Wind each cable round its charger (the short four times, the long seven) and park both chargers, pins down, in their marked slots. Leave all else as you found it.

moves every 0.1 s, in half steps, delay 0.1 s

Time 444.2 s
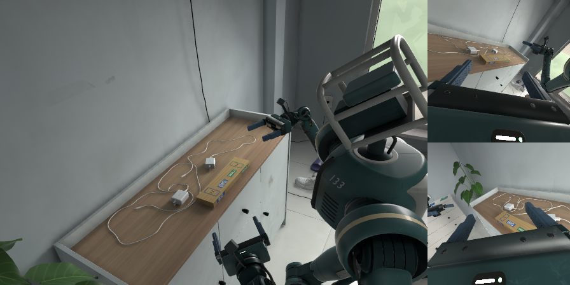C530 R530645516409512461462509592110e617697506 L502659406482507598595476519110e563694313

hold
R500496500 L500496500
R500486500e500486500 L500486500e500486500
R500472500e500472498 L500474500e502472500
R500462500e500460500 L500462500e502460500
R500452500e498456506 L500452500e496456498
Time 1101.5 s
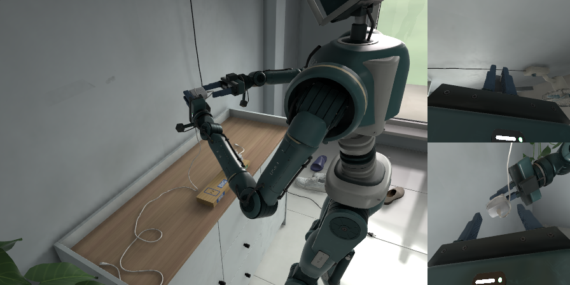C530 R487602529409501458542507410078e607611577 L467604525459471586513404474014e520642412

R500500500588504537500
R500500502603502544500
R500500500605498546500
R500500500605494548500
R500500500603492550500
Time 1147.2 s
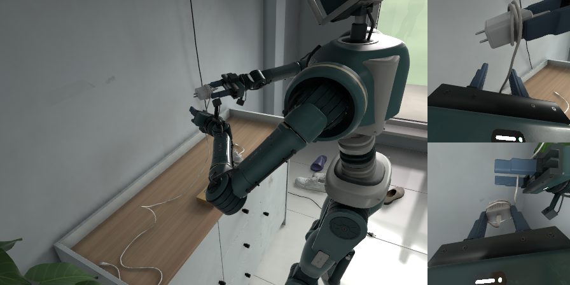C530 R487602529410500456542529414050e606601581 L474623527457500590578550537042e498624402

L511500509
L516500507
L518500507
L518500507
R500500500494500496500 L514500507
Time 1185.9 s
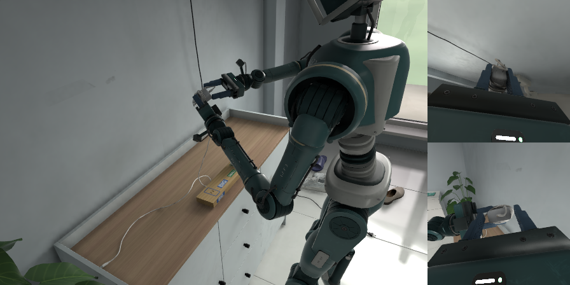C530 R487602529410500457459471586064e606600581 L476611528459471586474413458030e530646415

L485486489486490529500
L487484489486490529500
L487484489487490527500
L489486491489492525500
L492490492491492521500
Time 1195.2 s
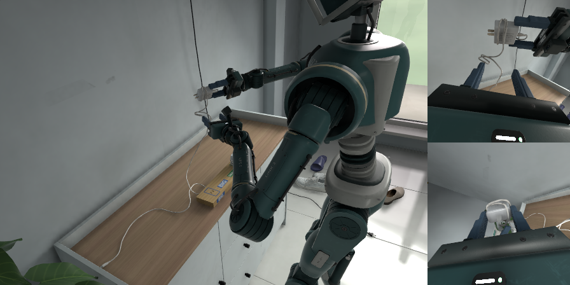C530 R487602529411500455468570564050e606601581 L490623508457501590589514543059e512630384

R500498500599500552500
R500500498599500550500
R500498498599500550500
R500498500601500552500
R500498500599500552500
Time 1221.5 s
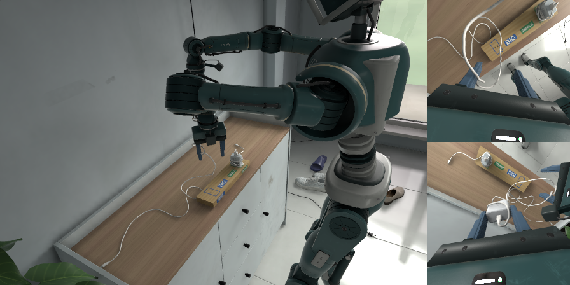C530 R479613522500600500516500401050e550564546 L486650481499600507599500517070e481559409

L505452476480500497500e502494494
L503446476490500499500
L503454482494500500500
L501466488496500500500
L502476492
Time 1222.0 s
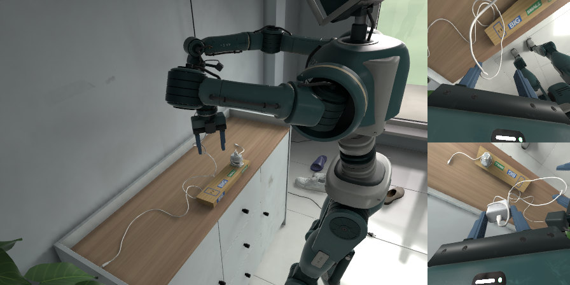C530 R479613522500600500516500401050e550564546 L487638475501600492599500517070e481556410

hold
hold
L498500500
hold
hold
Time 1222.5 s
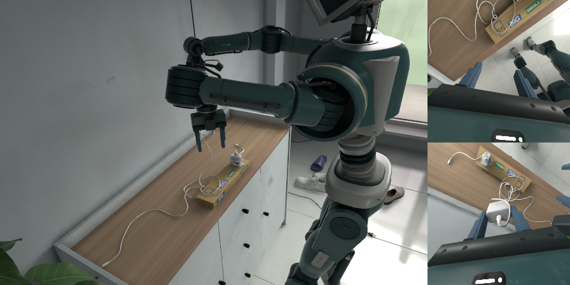C530 R479613522500600500516500401050e550564546 L487636474501600491599500517070e482555409

hold
hold
hold
hold
hold
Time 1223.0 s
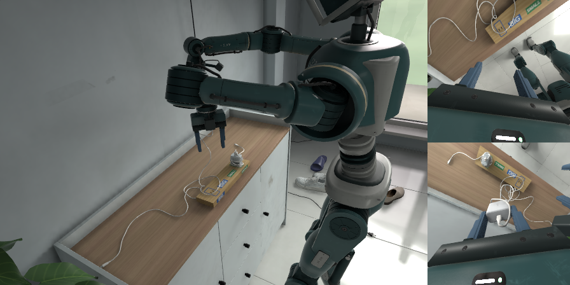C530 R479613522500600500516500401050e550564546 L487636474501600491599500517070e482555409

hold
hold
hold
hold
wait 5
L500498504512500501494
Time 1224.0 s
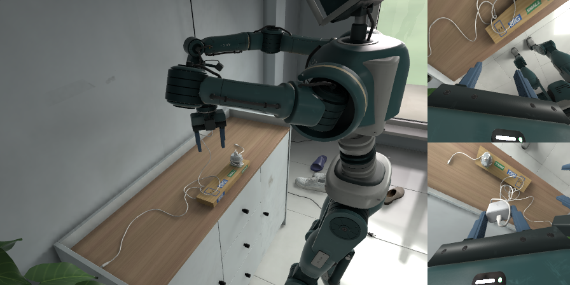C530 R479613522500600500516500401050e550564546 L487636474501600492599500517070e482555409

L499496510526500505500
L497496514540500506500
L497494518548500507500e510514421
L497490518553500509500
L497488518555500509500
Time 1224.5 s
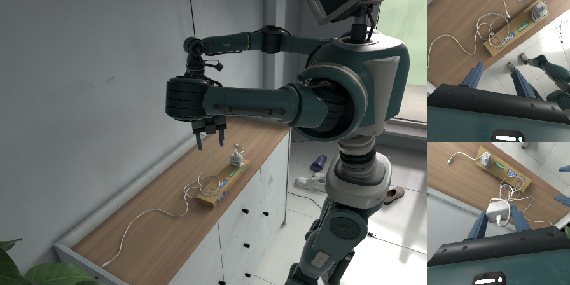C530 R479613522500600500516500401050e550564546 L486636477497598519599500516064e483557396

L497488518557500509500
L495486518557498509500
L497484516555498509500
L497484514553500509500
L497484514553500509500
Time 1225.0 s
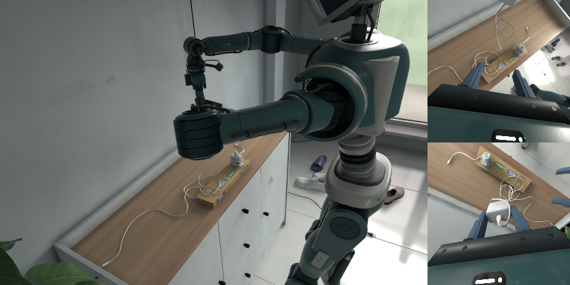C530 R479613522500600500516500401050e550564546 L485632482489575565599500517064e489568375

L497484512550500507500
L498486508540502506500
L498490504528502506500
L498492504522500505500
L498492504522500505500
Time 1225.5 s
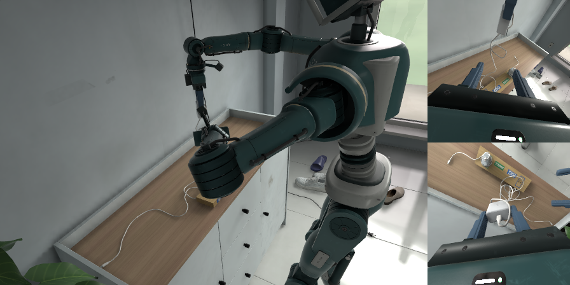C530 R479613522500600500516500401050e550564546 L485629486486543589599500516064e496581365

L498494502522500505500
L498494502520500503500
L498492504520500503500
L498492506520500505500
L498494504520500505500
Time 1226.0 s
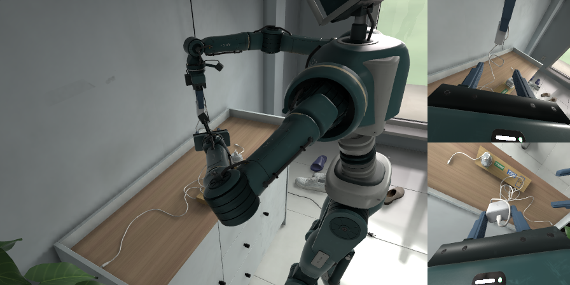C530 R479613522500600500516500401050e550564546 L485627487485524596599500516064e502595362

L498492502522498503500
L495494510522498503500
L490494533522498505500
L487494551518498503500
L489496555
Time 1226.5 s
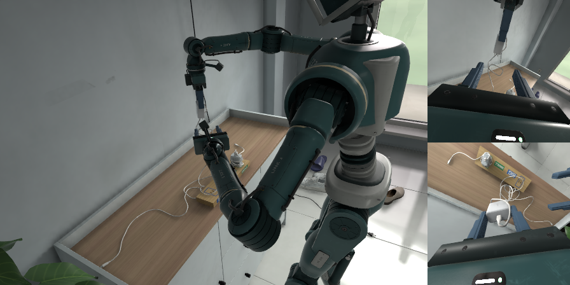C530 R479613522500600500516500401050e550564546 L484625491484504599599500516064e512615364

L493498548
L496500534500500500500
L497500520
L498500508
hold
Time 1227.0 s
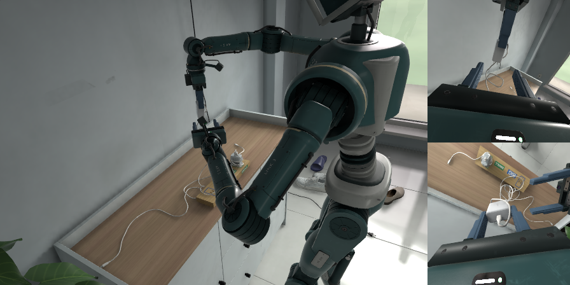C530 R479613522500600500516500401050e550564546 L482625502484500599599500516064e508621375

hold
L497502512500500500492
L494502528
L491502545
L489504553500500500496
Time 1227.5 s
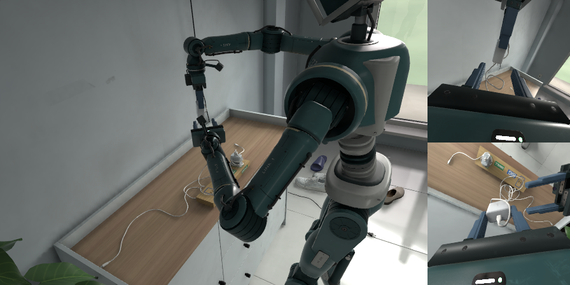C530 R479613522500600500516500401050e550564546 L481625506484500599599500516056e505622380

L487504557
L487504557
L489502551
L492500542
L494500532
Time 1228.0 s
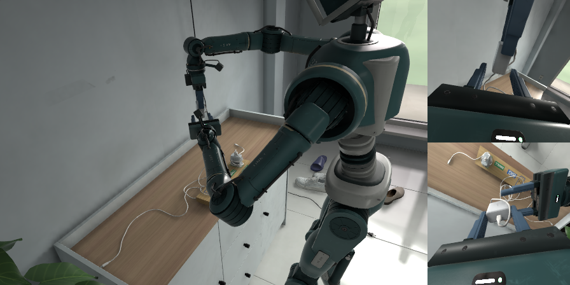C530 R479613522500600500516500401050e550564546 L478626520484500599599500516052e501623392

L497500522
L499500512
L500500504
hold
L500500500500500500460
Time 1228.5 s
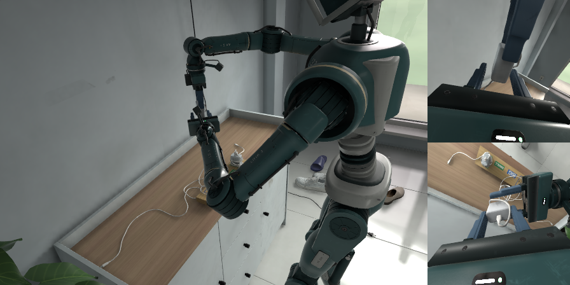C530 R479613522500600500516500401050e550564546 L478626525484500599599500516052e499624397

L500500500500500500460
L500500500500500500460
L500500500500500500460
L500500500500500500466
hold
